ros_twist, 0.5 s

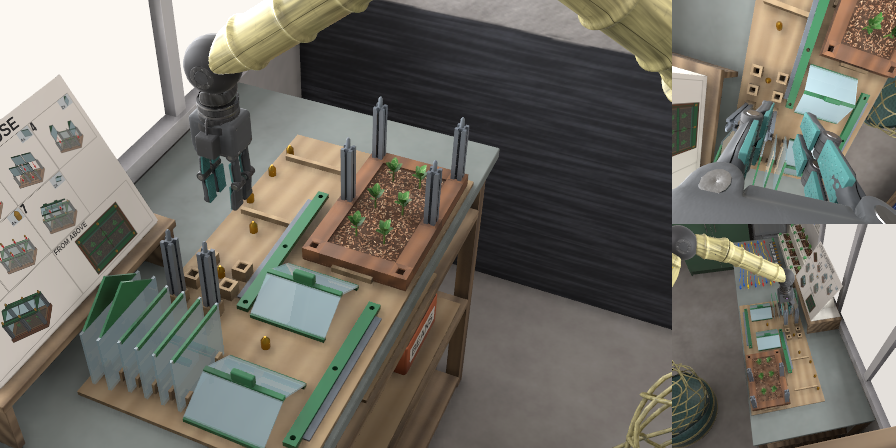R 850 -300 245, -1 0 -100, -89 45 1, 36. Camera 701 896 1188, -2 -76 -65, -100 3 -1

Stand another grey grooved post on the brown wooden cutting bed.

twist: {linear: {x: 0.073, y: 0.083, z: -0.085}, angular: {x: 0.00, y: 0.00, z: 0.00}}
gripper: {position: 0.036}
